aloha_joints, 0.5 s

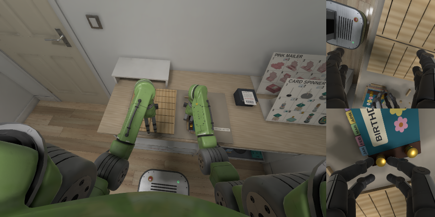R joints -10 0 33 70 133 129 -21, 505 -123 66, 1 0 -100, -96 27 -1, 22, tips 18 -19 146, 18 19 146, -18 19 146, -18 -19 147. L joints -14 -36 81 66 57 -144 -93, 415 111 167, 0 0 -100, 97 26 0, 126, tips 18 74 147, 18 -75 147, -18 -74 147, -18 74 147. Torso joints 765. Base. Camera 100 7 816, 51 5 -86, 10 -99 0
[-0.253, -0.629, 1.422, 1.148, 0.997, -2.515, -1.630, 1.00, 0.018, 0.074, 0.147, 0.018, -0.075, 0.147, -0.018, -0.074, 0.147, -0.018, 0.074, 0.147, -0.175, 0.003, 0.579, 1.226, 2.328, 2.258, -0.362, 0.18, 0.018, -0.019, 0.146, 0.018, 0.019, 0.146, -0.018, 0.019, 0.146, -0.018, -0.019, 0.147, 0.765, 0.000, 0.000, 0.000]

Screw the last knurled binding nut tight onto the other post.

[-0.253, -0.628, 1.421, 1.148, 0.997, -2.515, -1.631, 1.00, 0.018, 0.074, 0.147, 0.018, -0.074, 0.147, -0.018, -0.074, 0.147, -0.018, 0.074, 0.147, -0.172, -0.132, 0.746, 1.175, 2.341, 2.233, -1.452, 0.18, 0.018, -0.019, 0.146, 0.018, 0.019, 0.146, -0.018, 0.019, 0.146, -0.018, -0.020, 0.147, 0.765, 0.000, 0.000, 0.000]
